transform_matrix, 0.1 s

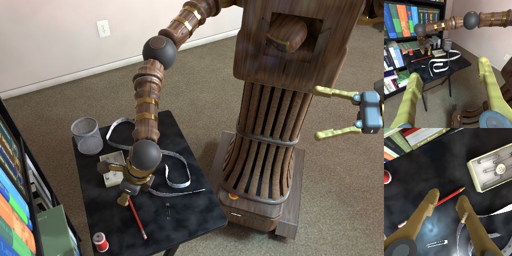R 616 -341 266, 0 -36 -93, -100 -2 1, 34. L 420 93 522, 8 -97 -23, -91 -16 39, 100. Camera 1014 -31 1020, -66 -21 -72, -30 95 1
right matrix: 0.017 -1.000 0.001 0.616 -0.931 -0.016 -0.364 -0.341 0.364 0.005 -0.931 0.266; gripper: 0.034
left matrix: 0.413 -0.907 0.077 0.420 -0.180 -0.165 -0.970 0.093 0.893 0.387 -0.232 0.522; gripper: 0.100

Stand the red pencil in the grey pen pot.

right matrix: -0.159 -0.986 -0.050 0.612 -0.951 0.167 -0.262 -0.343 0.267 0.006 -0.964 0.268
left matrix: 0.413 -0.908 0.077 0.420 -0.180 -0.165 -0.970 0.093 0.893 0.386 -0.231 0.522
